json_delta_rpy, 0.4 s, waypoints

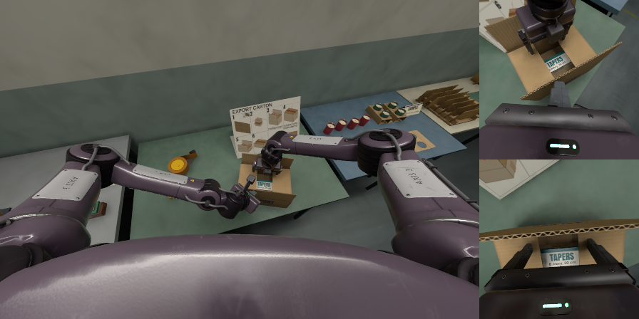R 522 -124 112, 19 -2 -98, -11 -99 0, 110. L 368 -52 194, 47 -40 -79, -66 -75 0, 0. Base. Camera 125 1 846, 54 1 -84, 2 -100 0

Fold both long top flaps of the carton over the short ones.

{"right": {"position": {"x": 0.0, "y": 0.3, "z": -1.5}, "rotation": {"roll": 0.1, "pitch": 0.0, "yaw": 0.0}}, "left": {"position": {"x": 27.4, "y": -3.2, "z": -9.6}, "rotation": {"roll": -0.1, "pitch": 0.1, "yaw": 0.0}}, "base": {"forward": 0.1, "left": -0.1, "turn_left": 0.0}}
